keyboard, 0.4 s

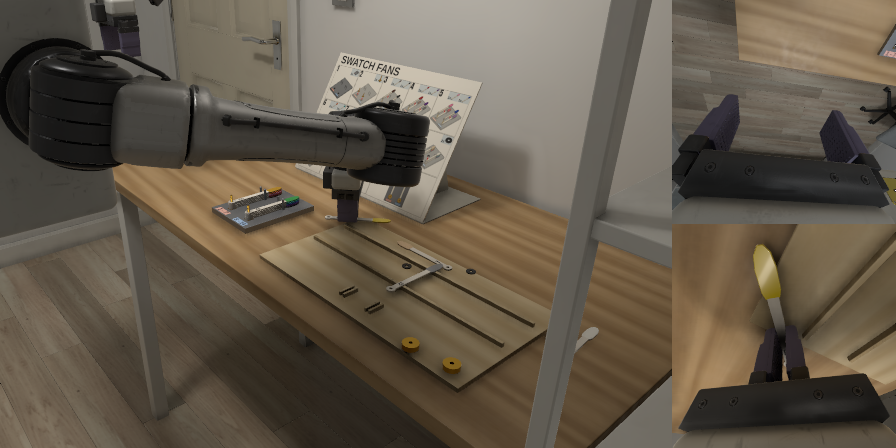R 26 510 1089, 0 100 0, -14 0 -99, 9. L -461 234 1339, 0 100 0, 63 0 -78, 94. Base. Camera 538, 0 44 90, 100 0 0

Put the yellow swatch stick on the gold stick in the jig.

R> a30 r40 w12 q7 x9
